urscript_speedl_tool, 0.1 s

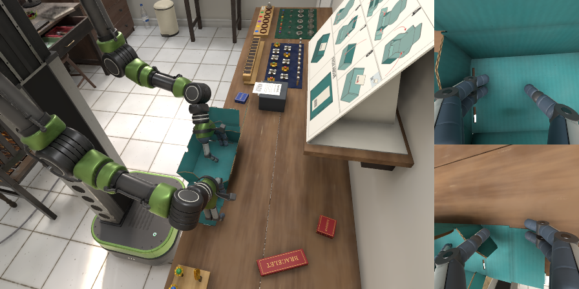R -58 741 396, 24 95 22, -19 27 -95, 59, tips 0 -38 146, 12 38 147, -12 38 147. L -60 758 623, 37 92 -9, -38 6 -92, 60, tips 0 39 145, 12 -37 146, -12 -39 147. Base. Camera 1581, -7 76 65, 100 9 0

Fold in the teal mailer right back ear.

speedl(in_tool([-0.035, -0.145, 0.013, -0.32, 0.02, 0.03]), a=5) # right
rq_move(131) # right
set_thumb([0.000, 0.000, 0.000]) # right
set_index([0.000, 0.000, 0.000]) # right
set_middle([0.000, 0.000, 0.000]) # right
speedl(in_tool([0.000, -0.005, 0.002, 0.00, 0.00, 0.00]), a=5) # left
rq_move(114) # left
set_thumb([0.000, 0.000, 0.000]) # left
set_index([0.000, 0.000, 0.000]) # left
set_middle([0.000, 0.000, 0.000]) # left
set_base([0.000, 0.000, 0.00])
